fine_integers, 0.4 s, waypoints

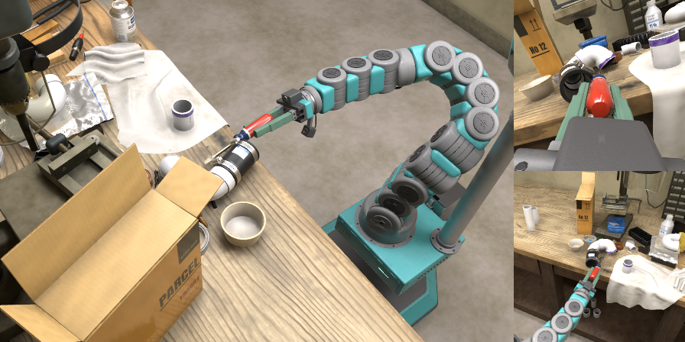R 427 -185 932, 100 3 1, 4 -91 -42, 27. Camera 928 436 1800, -40 -47 -79, -81 59 5
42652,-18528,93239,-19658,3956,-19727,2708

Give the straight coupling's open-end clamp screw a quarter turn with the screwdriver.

40770,-19926,94231,-19651,3949,-19752,110
